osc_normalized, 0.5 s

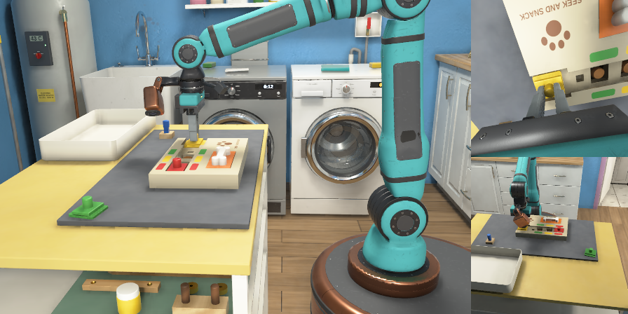R 631 27 62, 0 0 -100, 4 100 0, 18. Camera 434 1238 385, 7 -95 -30, -100 -6 -3

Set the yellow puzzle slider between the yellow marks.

[0.013, 0.277, 0.002, 0.000, 0.000, 0.000, 1.00]
